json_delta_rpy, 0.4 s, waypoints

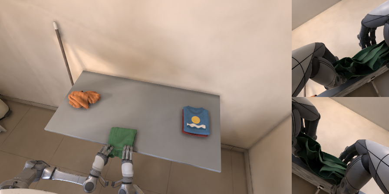R 489 -93 11, 96 15 -23, 22 4 97, 61, tips 12 11 134, 25 89 135, 6 88 135, -11 89 131. L 484 14 9, 94 -18 -28, -28 6 -96, 4, tips 17 -40 134, 26 -60 137, 4 -60 137, -11 -52 131. Base. Camera 97 -283 1104, 61 12 -79, 21 -98 1

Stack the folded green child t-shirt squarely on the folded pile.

{"right": {"position": {"x": -1.2, "y": -0.5, "z": 3.9}, "rotation": {"roll": -0.1, "pitch": 0.5, "yaw": 0.0}, "grip": 0.46, "thumb": {"thumb_x": 1.5, "thumb_y": 6.8, "thumb_z": 0.0}, "index": {"index_x": 0.0, "index_y": -8.1, "index_z": 0.0}, "middle": {"middle_x": 0.0, "middle_y": -6.2, "middle_z": 0.0}, "ring": {"ring_x": 0.0, "ring_y": -6.2, "ring_z": 0.0}}, "left": {"position": {"x": 0.8, "y": 0.4, "z": -1.9}, "rotation": {"roll": 0.1, "pitch": 0.3, "yaw": 0.1}, "grip": 0.00, "thumb": {"thumb_x": 5.0, "thumb_y": -36.9, "thumb_z": -18.2}, "index": {"index_x": -5.5, "index_y": 27.1, "index_z": -12.2}, "middle": {"middle_x": 1.1, "middle_y": 14.0, "middle_z": -7.3}, "ring": {"ring_x": 0.0, "ring_y": 0.5, "ring_z": -0.2}}, "base": {"forward": -0.1, "left": 0.0, "turn_left": 0.0}}
